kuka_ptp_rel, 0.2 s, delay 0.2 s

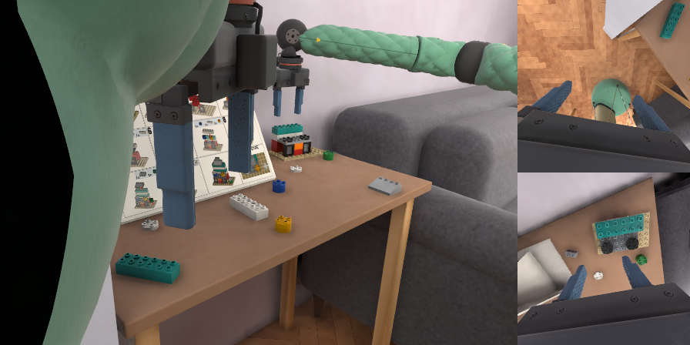R joints 91 45 -84 85 -90 96 -125, 890 -303 886, 1 0 -100, -24 -97 0, 65. L joints 81 93 -53 141 112 -106 76, 406 434 995, 0 0 -100, 41 -91 0, 110. Torso joints 479. Base. Camera 177 645 1113, 62 -71 -34, -75 -66 3

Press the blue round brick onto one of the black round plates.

R: PTP_REL {A1 -0.22, A2 -1.34, A3 0.20, A4 5.24, A5 0.10, A6 0.00, A7 3.65}
R: GRIP(45.8)
L: PTP_REL {A1 0.28, A2 0.08, A3 -0.57, A4 0.12, A5 -0.22, A6 0.20, A7 -0.04}
SET_torso({t1 2.1})
